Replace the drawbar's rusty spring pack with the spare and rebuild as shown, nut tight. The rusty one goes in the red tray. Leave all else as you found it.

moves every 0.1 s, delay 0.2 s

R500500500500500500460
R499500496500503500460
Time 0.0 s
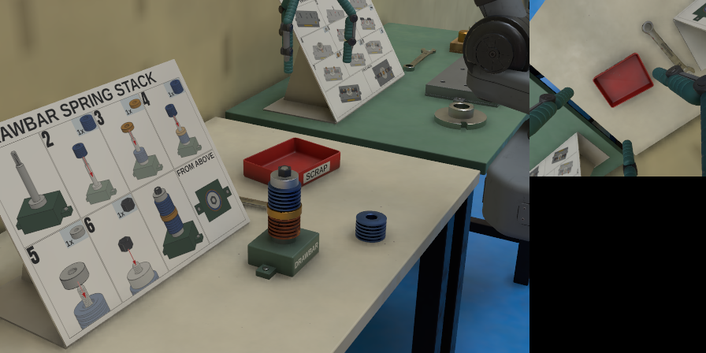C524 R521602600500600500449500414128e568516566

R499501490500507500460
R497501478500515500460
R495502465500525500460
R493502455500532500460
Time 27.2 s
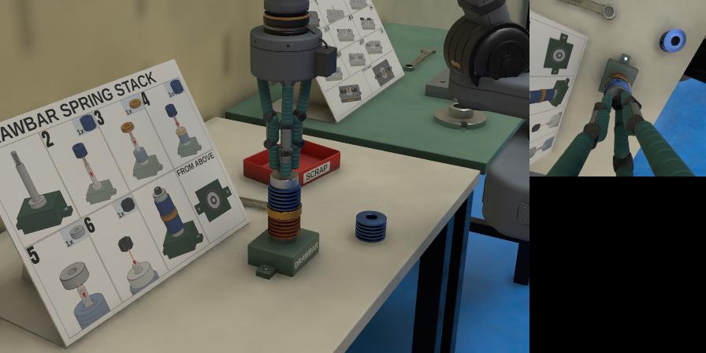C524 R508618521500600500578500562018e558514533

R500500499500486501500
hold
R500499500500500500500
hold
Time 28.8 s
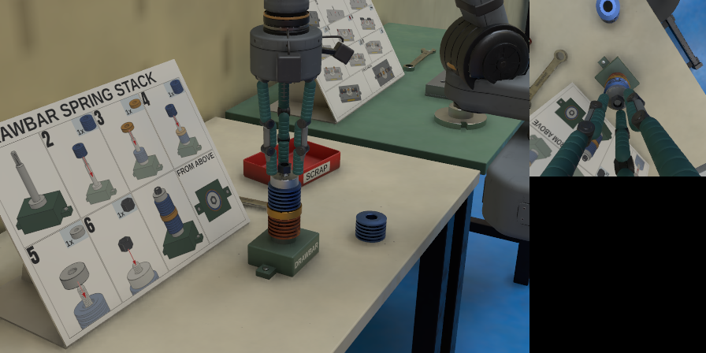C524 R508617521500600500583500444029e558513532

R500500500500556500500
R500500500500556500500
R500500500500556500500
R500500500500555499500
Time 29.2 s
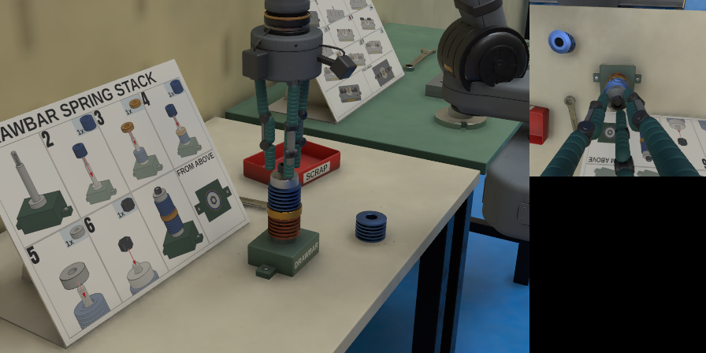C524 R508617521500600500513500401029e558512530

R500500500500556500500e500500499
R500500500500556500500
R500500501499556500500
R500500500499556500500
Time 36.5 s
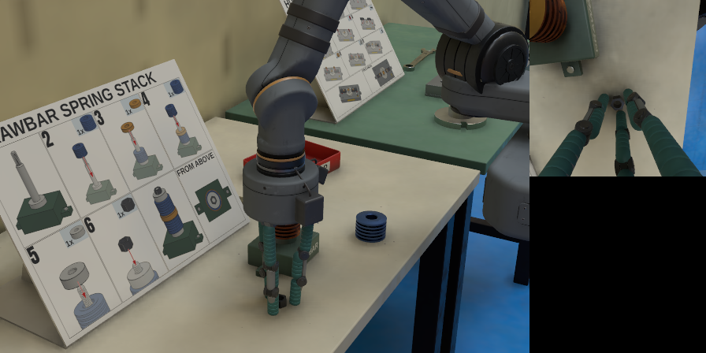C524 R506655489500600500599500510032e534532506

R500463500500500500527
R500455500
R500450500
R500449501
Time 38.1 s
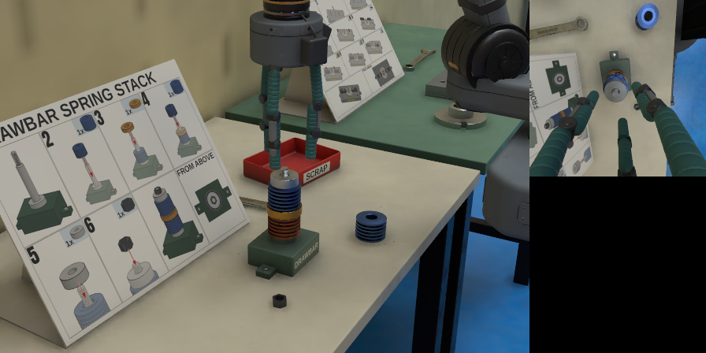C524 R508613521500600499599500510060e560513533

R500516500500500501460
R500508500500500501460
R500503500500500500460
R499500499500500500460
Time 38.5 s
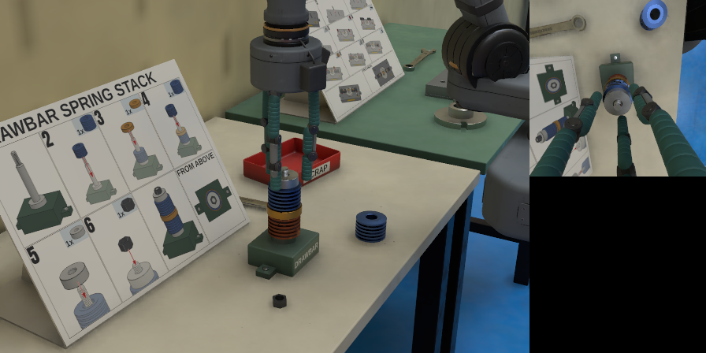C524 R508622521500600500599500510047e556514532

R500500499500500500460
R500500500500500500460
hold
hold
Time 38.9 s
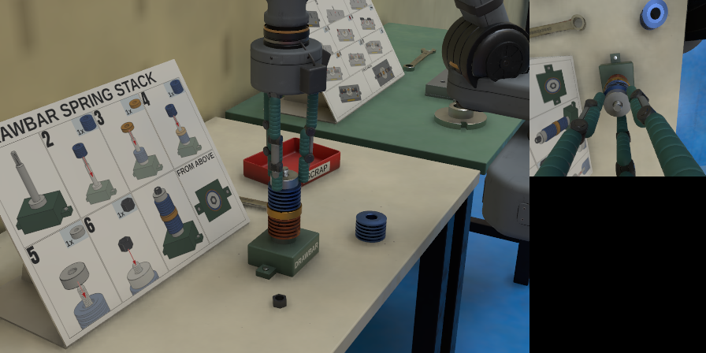C524 R508622521500600500599500510041e556515532

R500495500
R500487500
R500476499
R498470498
R491474494
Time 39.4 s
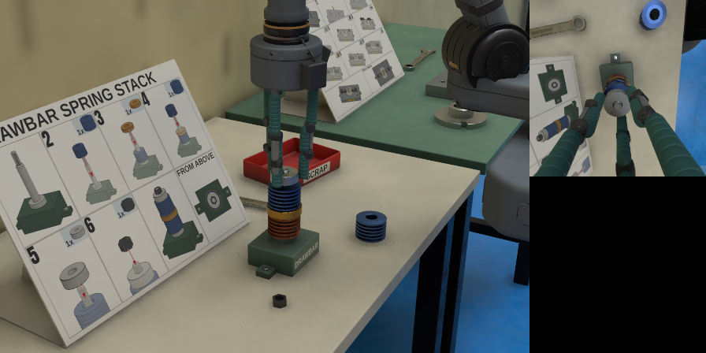C524 R508620521500600500599500510040e557514533

R483484488
R473493479
R464499473
R461504470
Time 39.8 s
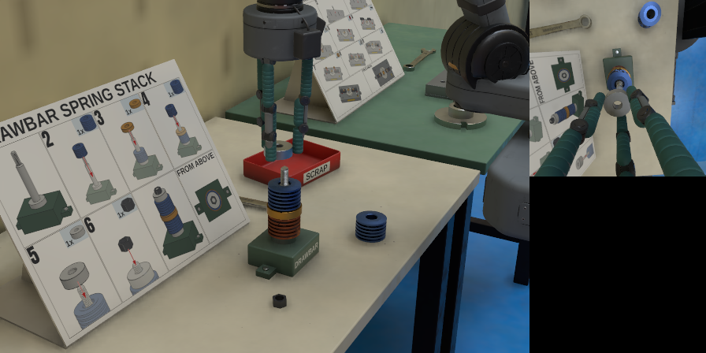C524 R505609519500600500599500510040e558513531

R461509471
R467520476
R475531481
R485541489
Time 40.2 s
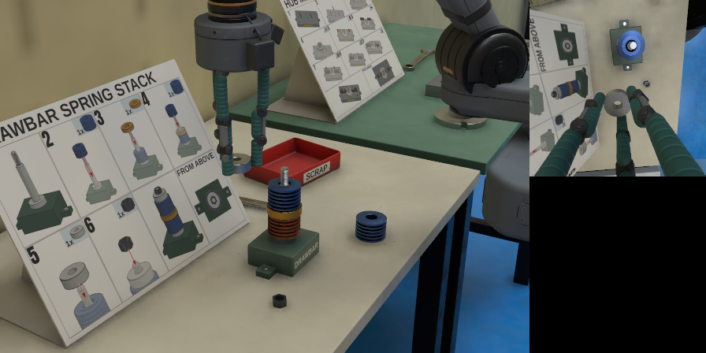C524 R489611507501600500599499510040e542520522

R493548495
R499552499
R501551500
R501547501
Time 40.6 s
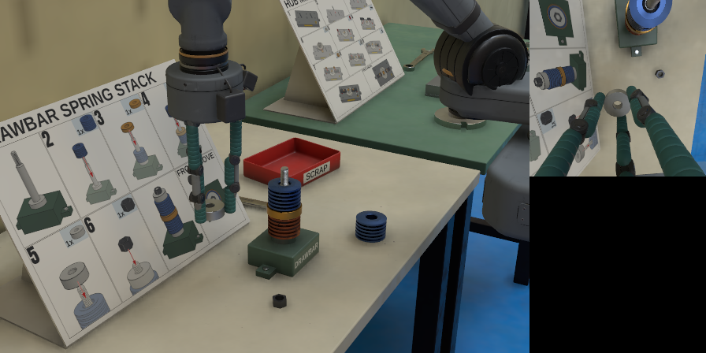C524 R481627501501600500599499510041e532528516

R500541501
R501529501
R501519500
R501512500e498509502
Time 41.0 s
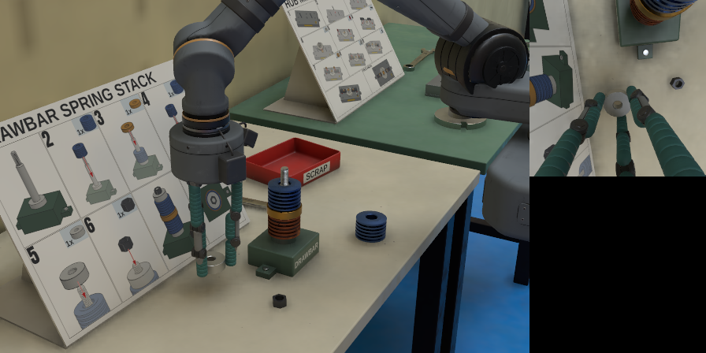C524 R481648501501600500599499510040e525537515

R500509500
R500505501
hold
hold
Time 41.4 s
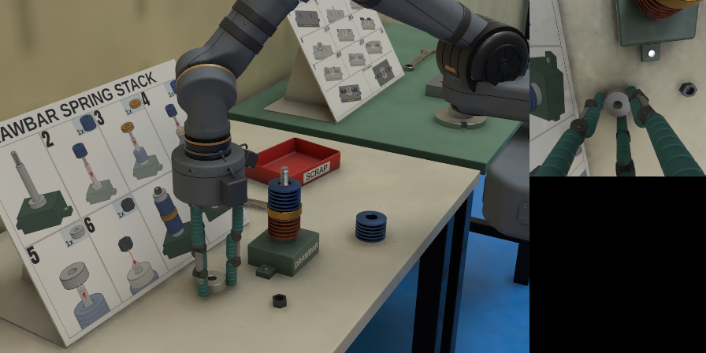C524 R482655501500600500599500510040e523541515

R500502500500500500515
hold
hold
hold
hold
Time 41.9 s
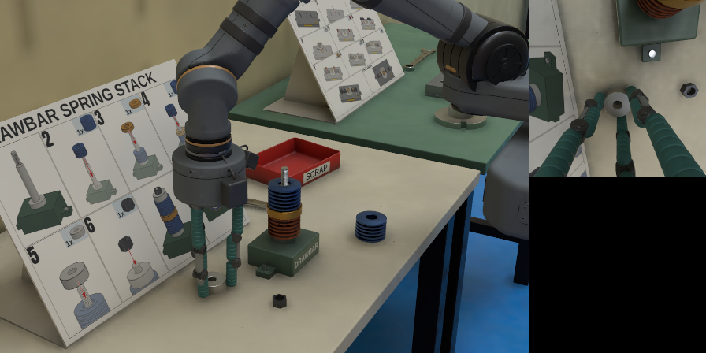C524 R481655501500600500599500510041e523541515

hold
hold
hold
R501496500
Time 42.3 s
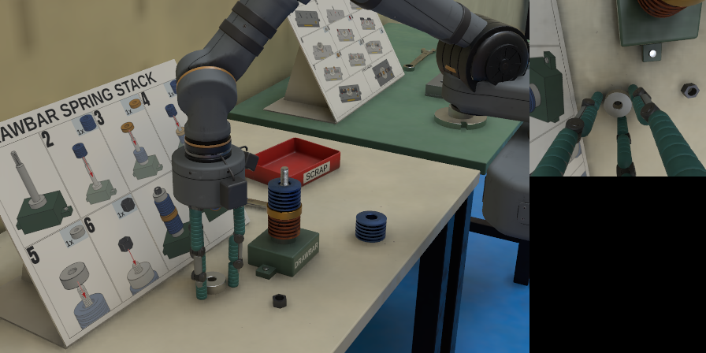C524 R481655501500600500599500510052e523542515

R500490500
R500478500
R500465500
R500453500500500500512
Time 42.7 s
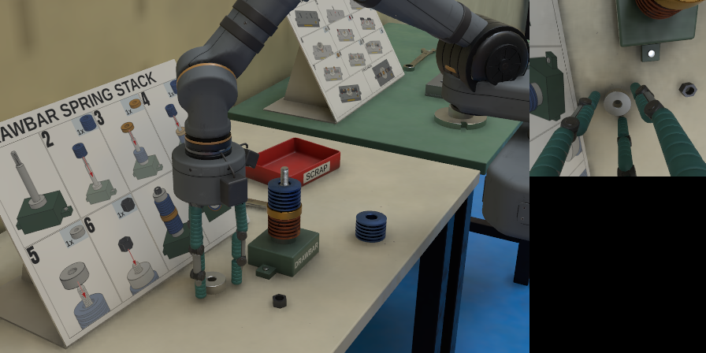C524 R481653501500600500599500510056e524540515

R500447501
R502445501
R504445503
R511451509500500499500
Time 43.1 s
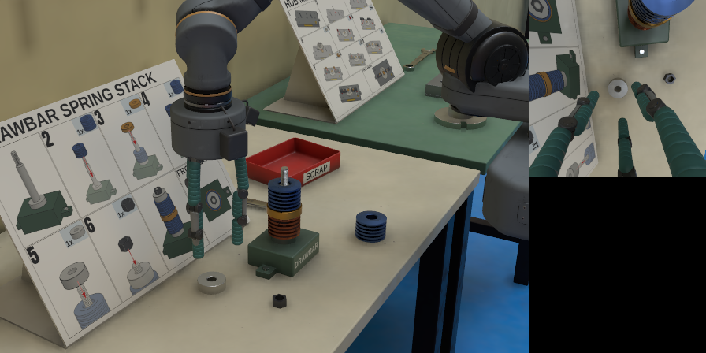C524 R482634501499600500599501510063e531531517

R521461516
R531474524
R540486530
R542496532
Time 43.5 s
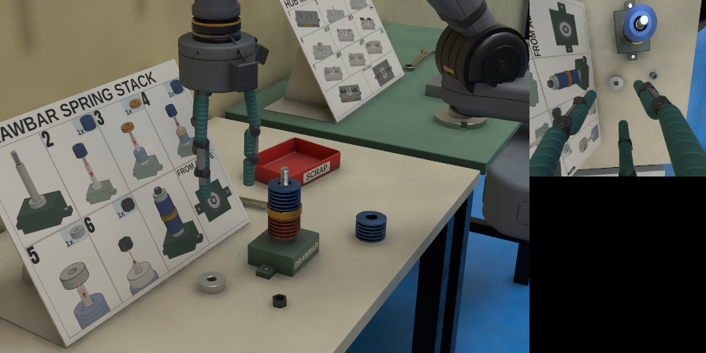C524 R486614505499600500599501510068e541521521

R539500530
R530507523
R518518513
R508529506
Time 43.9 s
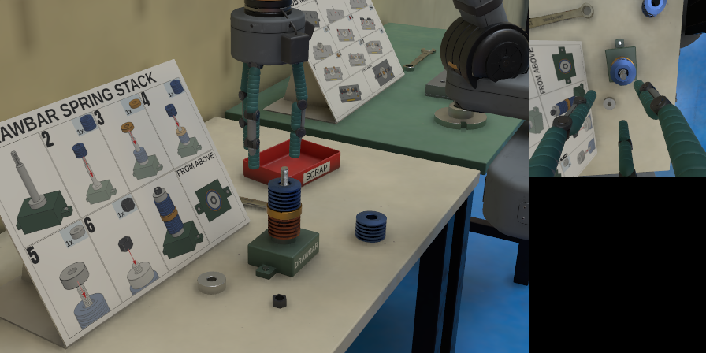C524 R503610517499600499599501510068e557514531

R503537502
R501534500500500500495
R500524500500500500500
R500514500500500500460
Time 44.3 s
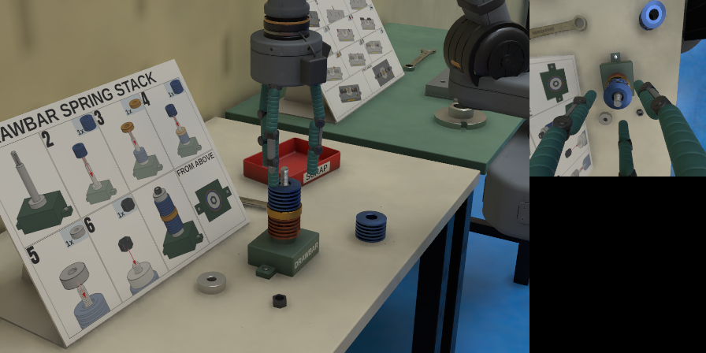C524 R508621521500600500599500510068e556515533

R500506500500500500460
R500502500500500500460
R500500500500500500460
R500500500500500500490
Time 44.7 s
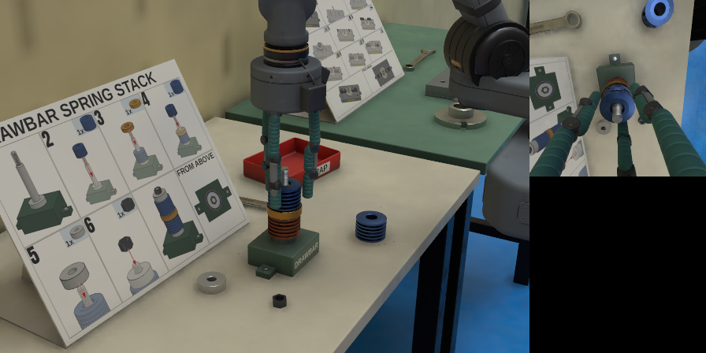C524 R508629521500600500599500510050e552517532

R500500500500500500490
R500500500500500500490
hold
hold
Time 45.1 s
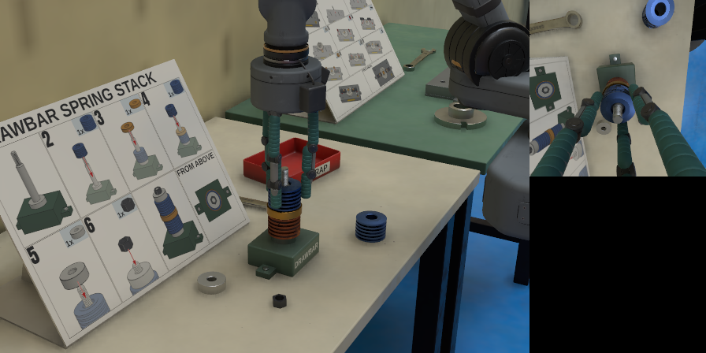C524 R508629521500600500599500510048e552517532

hold
R500494500
R500486500
R500473500
R501462500
R501458498
R502462496
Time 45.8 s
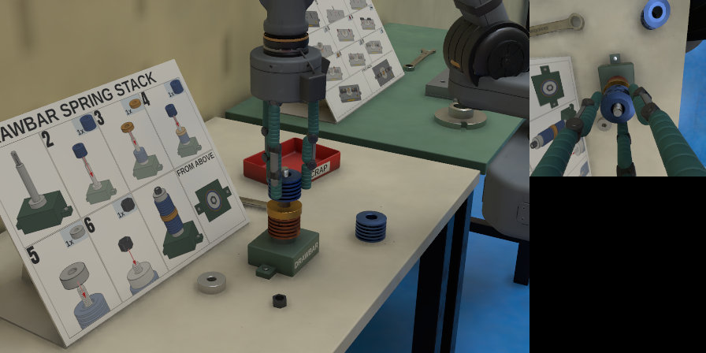C524 R508623521500600500599500510048e555515533

R506474487
R510485477
R516493465
R521498457
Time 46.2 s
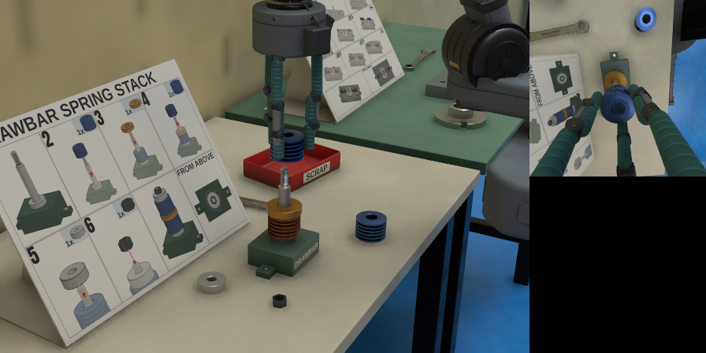C524 R510608519500600500599500510048e563512533

R523502453
R523507454
R520517461
R515528471
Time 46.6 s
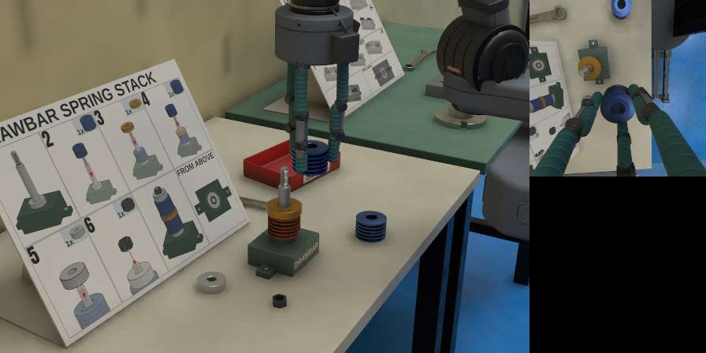C524 R518607502500600501599500510048e566510527

R509539482
R504547492
R501552498
R500552500
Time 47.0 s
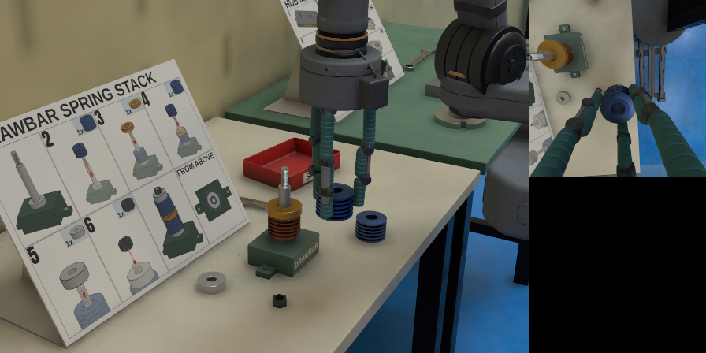C524 R524619488500600501599500510048e563512518

R500547501
R500541502
R499530502
R499520501
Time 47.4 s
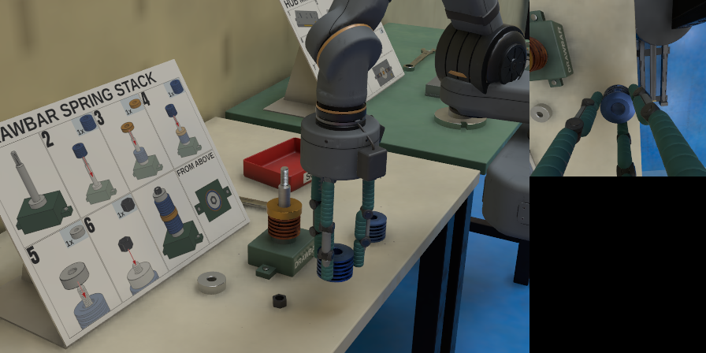C524 R525641487500600500599500510048e551519508

R500513501
R500508500
R500504501
hold
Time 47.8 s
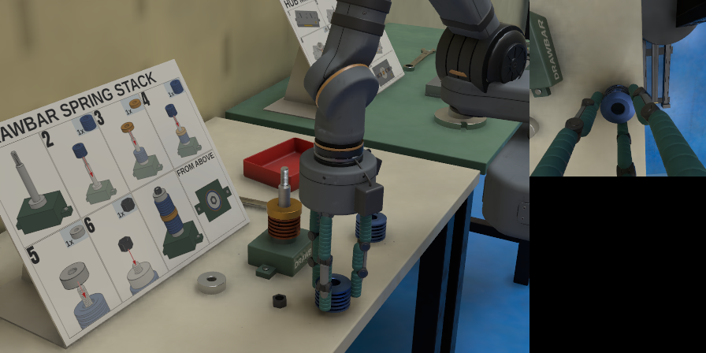C524 R524651487500600500599500510048e545525504

hold
R500502500500500500515
hold
hold
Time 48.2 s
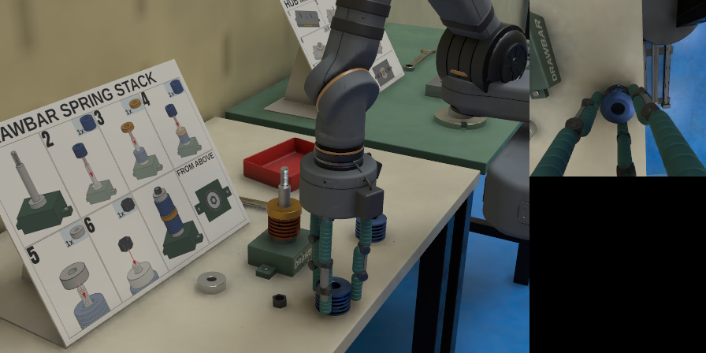C524 R525652488500600500599500510048e544525504

hold
hold
hold
R500499501
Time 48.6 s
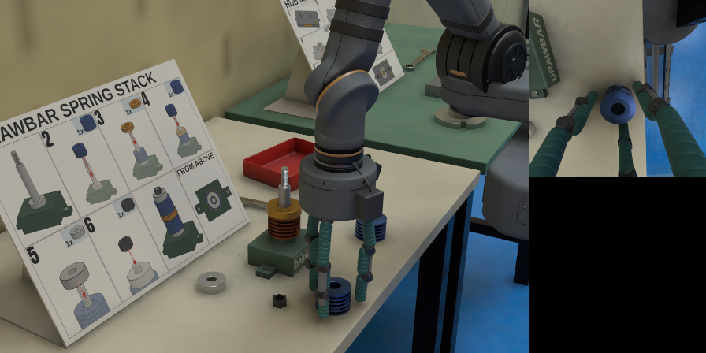C524 R525653487500600500599500510064e544525503

R500494501
R500486500
R500473500
R500461500500500500508
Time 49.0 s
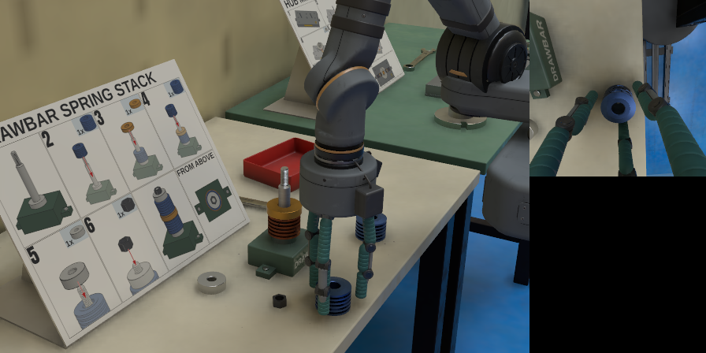C524 R525651488500600500599500510064e545525504

R500453500
R500449500
R498447503
R496449508
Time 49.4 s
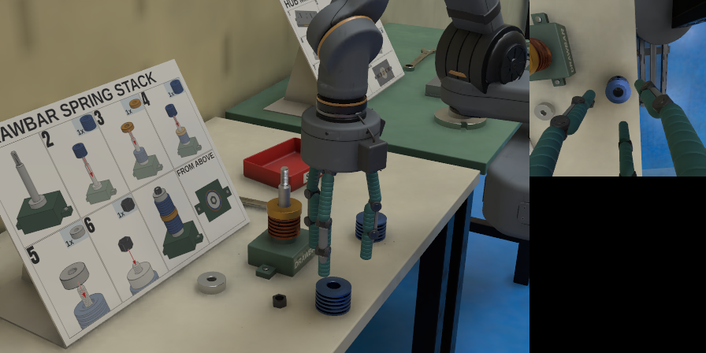C524 R525633488500600500599500510072e554517511

R491458518
R486468529
R480482539
R477492545
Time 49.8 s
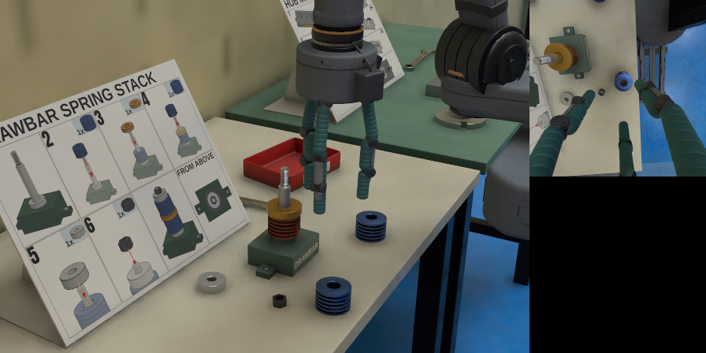C524 R522613493500600499599500510072e564511521

R476498548
R477501545
R483505536
R488512524
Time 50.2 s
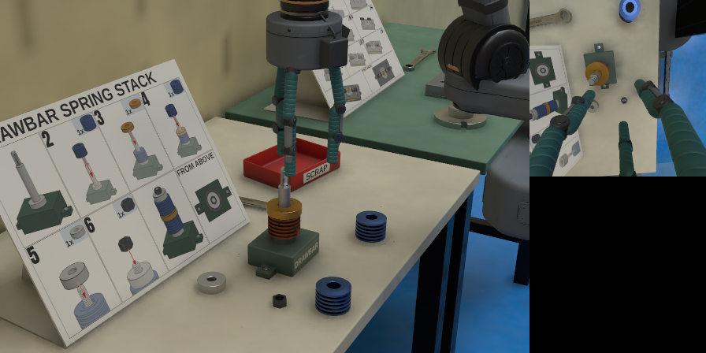C524 R513610512501600499599500510072e564511529

R493525512
R498537504
R500542500
R500539499500500501495
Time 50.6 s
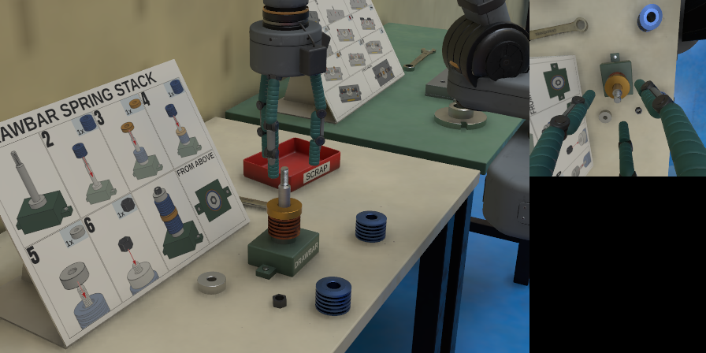C524 R508618521501600499599499510072e558513533

R500528500
R500517500500500501460
R500508500500500501460
R500503499500500500460
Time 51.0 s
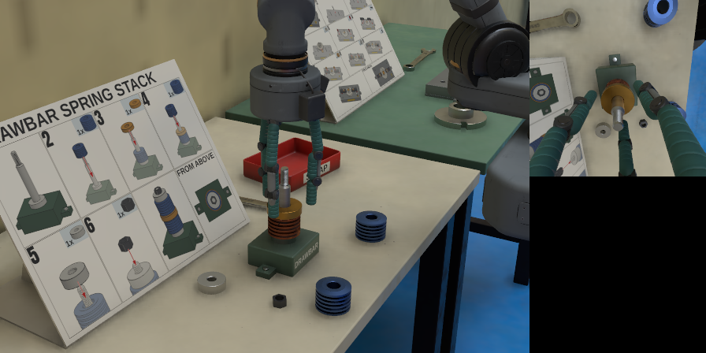C524 R508633521500600500599500510065e550518531

R500501500500500500460
R500500500500500500490
R500500500500500500490
R500500500500500500490
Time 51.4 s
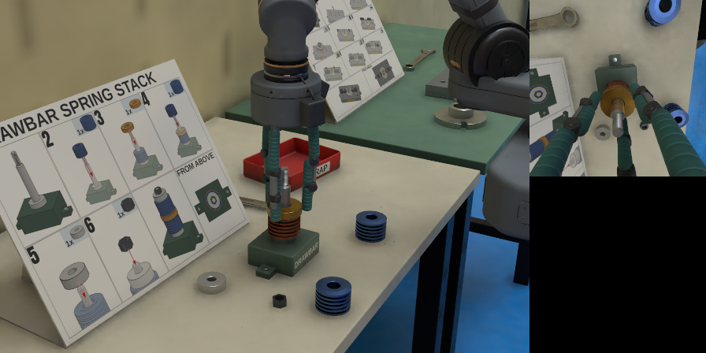C524 R508634521500600500599500510053e549518531

hold
hold
R500494500
R500485500
R500471500
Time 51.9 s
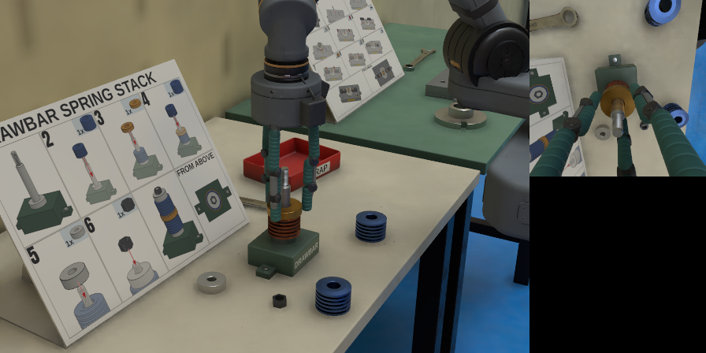C524 R509634521500600500599500510052e549518531

R500459500
R501455499
R503458499
R512469496
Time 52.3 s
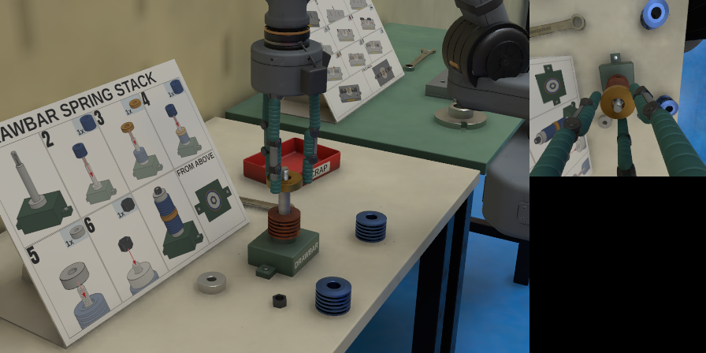C524 R508620521500600500599500510052e556515532

R523482491
R537493486
R547500483
R547511483
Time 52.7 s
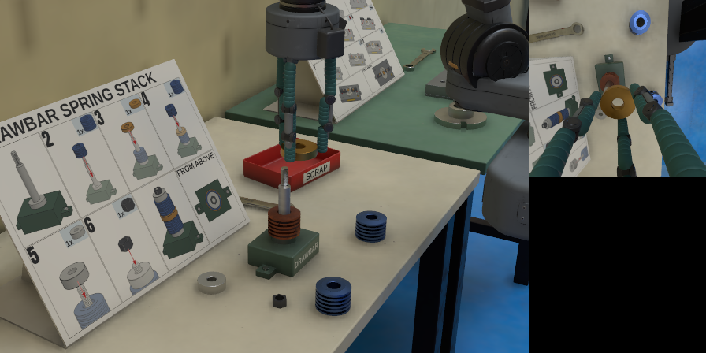C524 R515609519499600500599501510052e566511533

R541522485
R528536490e496502498
R516547494e478506492
R508553498e467512486
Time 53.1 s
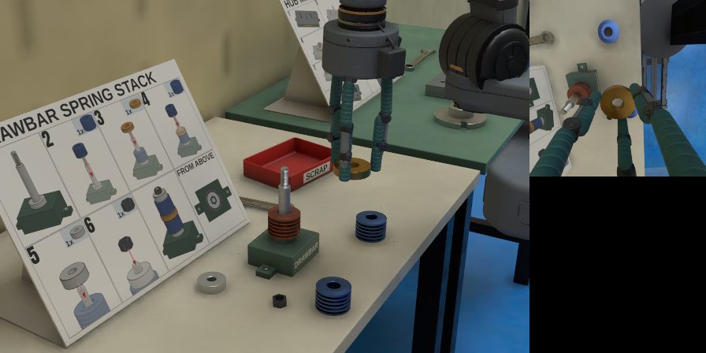C524 R534616512499600500599501510052e578509535

R503554499e464519482
R500552499e468524483
R500548500e471530484
R500536500
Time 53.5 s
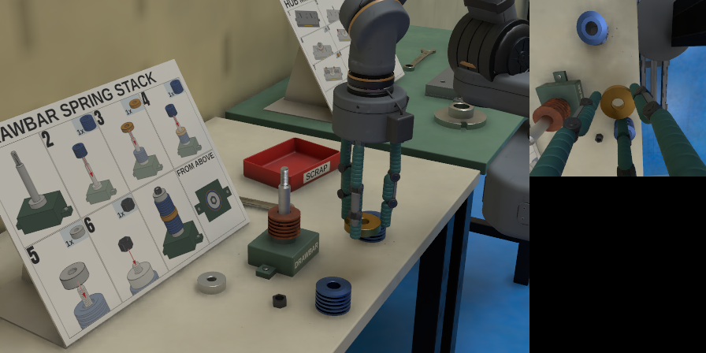C524 R537638511500600501599500510052e565513529

R499524500
R499516500
R499511501
R500505501
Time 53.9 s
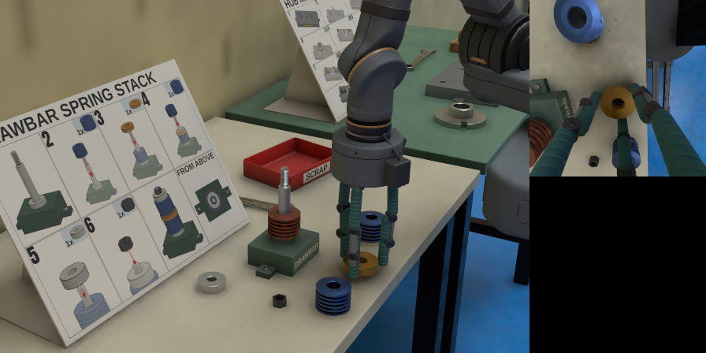C524 R537653510500600500599500510052e555523522

hold
hold
R500502500500500500515
hold
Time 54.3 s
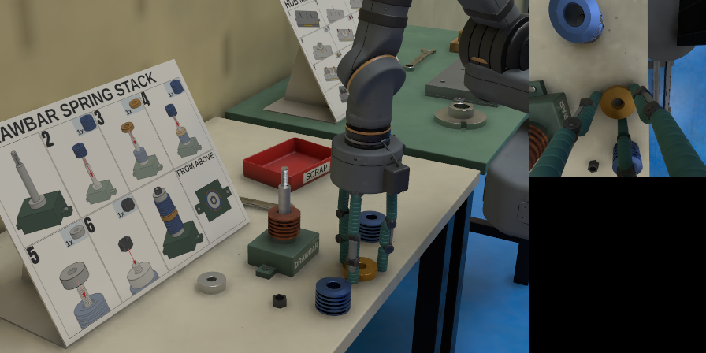C524 R537655511500600500599500510052e554525522

hold
hold
hold
hold
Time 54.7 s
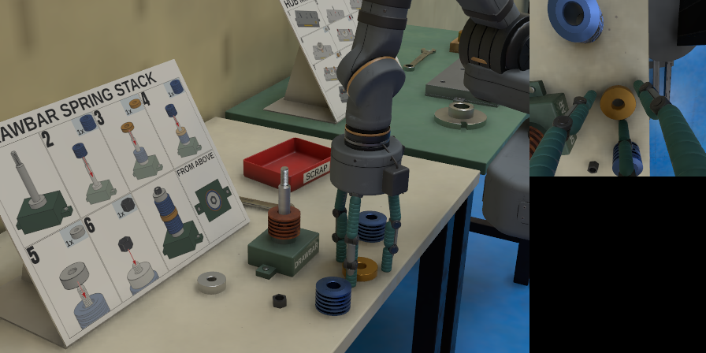C524 R537655511500600500599500510068e553525521

R500497500
R500491500
R500479500
R500466500
R500456500
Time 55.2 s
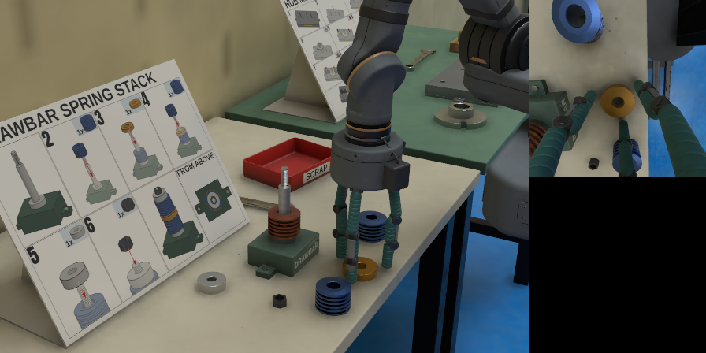C524 R537652511500600500599500510068e554524522

R500450500
R499446500
R497447501
R489451504
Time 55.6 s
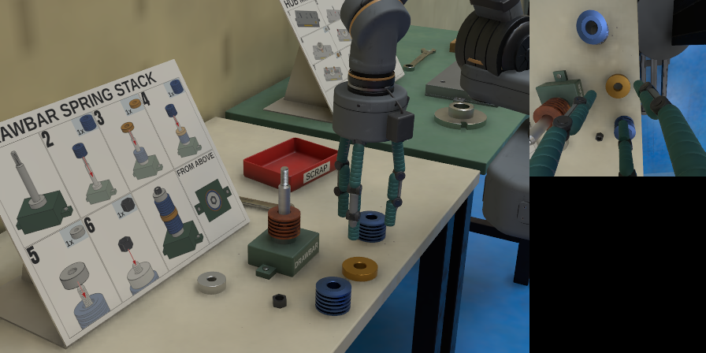C524 R537633511499600500599501510068e567514530

R479459508
R467471512
R457484515
R453494516
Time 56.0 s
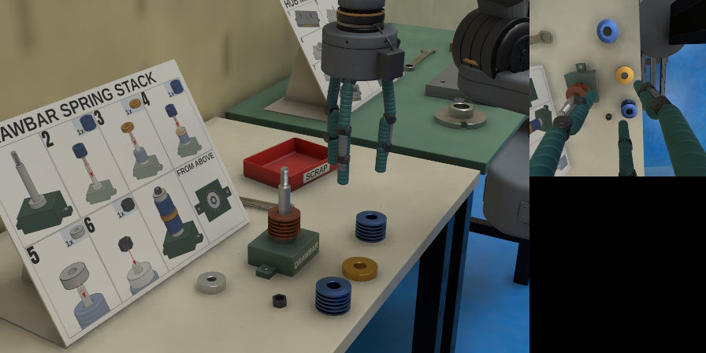C524 R531613513500600499599500510068e576510538

R456500516
R467507512
R480517508
R490530504
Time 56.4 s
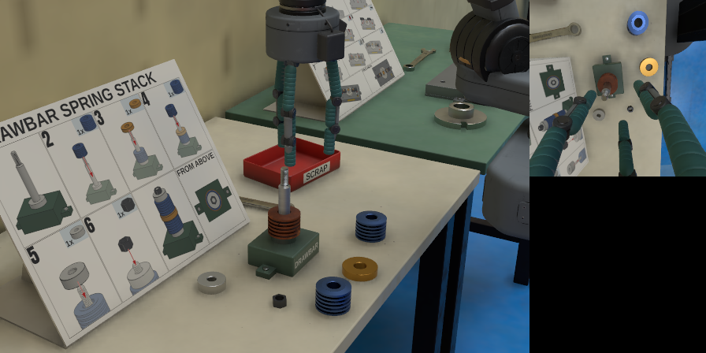C524 R512611520501600499599499510068e565513536

R496543501
R499548500
R500545500
R500536500500500501495
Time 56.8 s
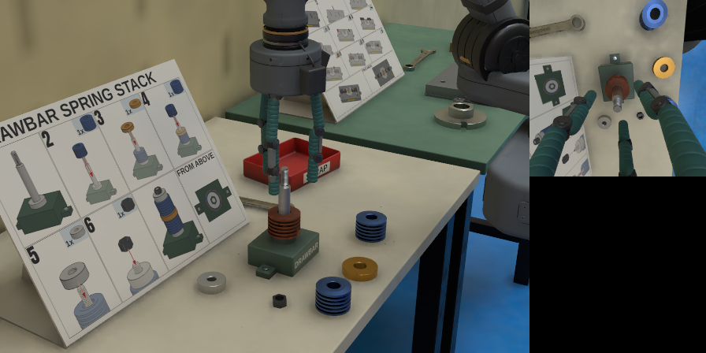C524 R508625521501600500599499510068e556517535

R500524500
R500513500500500501460
R501506500500500500460
R500501500500500500460
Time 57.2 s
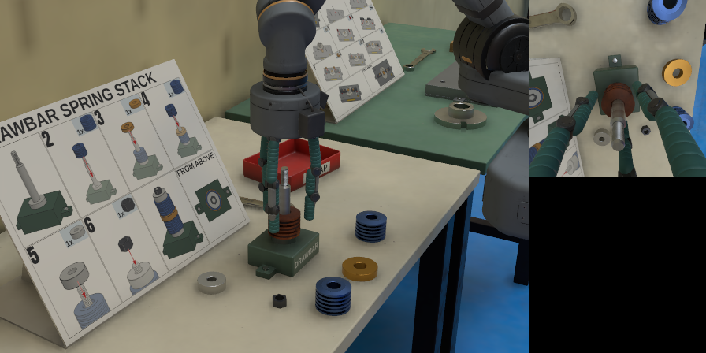C524 R508639521500600500599500511061e548523533

R500500500500500500460
R500500499500500500490
R500500499500500500490
R500500500500500500490
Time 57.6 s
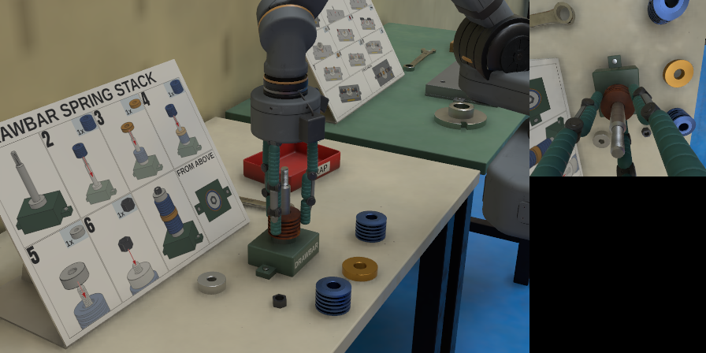C524 R508640521500600500599500511049e547523533

hold
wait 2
R500493500
R500484500
R500470499
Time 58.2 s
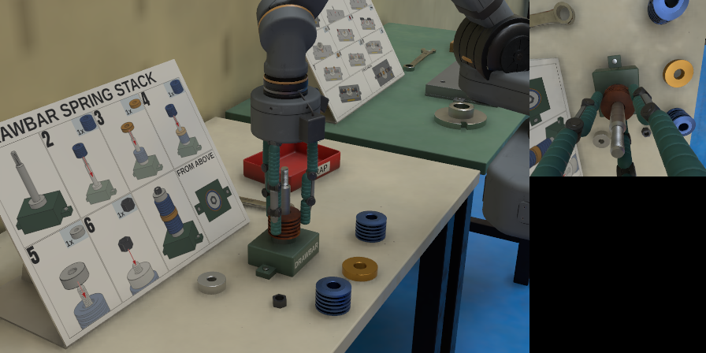C524 R508640521500600500599500511048e547523533

R501458500
R500451500
R500449500
R500453501
